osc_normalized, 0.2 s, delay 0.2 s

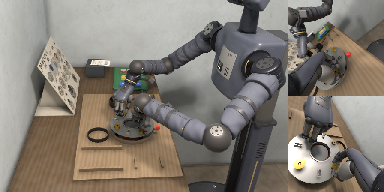R 534 -112 927, 0 0 -100, 78 63 0, 20, tips 13 29 124, 24 64 125, 6 65 125, -10 41 62, -21 40 56. L 477 35 927, 0 0 -100, 20 98 0, 14, tips 23 -33 123, 24 -60 124, 5 -64 125, -10 -41 57, -22 -40 51. Base. Camera 798 1145 1732, -24 -84 -48, -97 24 5

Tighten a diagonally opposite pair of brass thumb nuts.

[0.000, 0.000, 0.000, 0.000, 0.000, 0.000, 0.64, -0.004, -0.018, 0.004, 0.000, 0.000, 0.000, -0.001, 0.007, 0.007, 0.000, 0.000, 0.000, 0.000, 0.000, 0.000, 0.001, 0.003, 0.006, 0.000, 0.000, 0.000, 0.44, -0.015, 0.062, 0.008, 0.000, -0.062, 0.006, 0.005, -0.060, 0.006, 0.002, 0.003, 0.012, 0.004, -0.001, 0.013, 0.000, 0.000, 0.000]
